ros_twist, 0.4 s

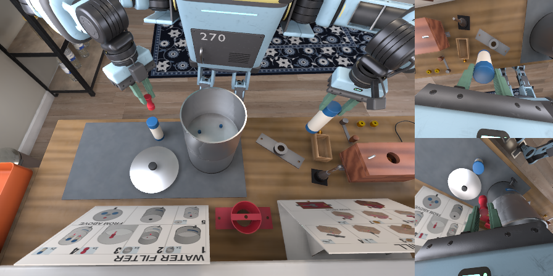R 428 -205 316, 12 17 -98, -83 55 0, 20. L 382 332 297, 0 0 -100, -22 -98 0, 42. Base. Camera 754 14 750, -45 -6 -89, -13 99 0

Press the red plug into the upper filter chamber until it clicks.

right_twist: {linear: {x: 0.041, y: 0.182, z: 0.138}, angular: {x: 0.01, y: 0.00, z: -0.63}}
right_gripper: {position: 0.000}
left_twist: {linear: {x: 0.000, y: 0.000, z: 0.000}, angular: {x: 0.00, y: 0.00, z: 0.00}}
left_gripper: {position: 0.032}
cmd_vel: {linear: {x: 0.000, y: 0.000}, angular: {z: 0.000}}
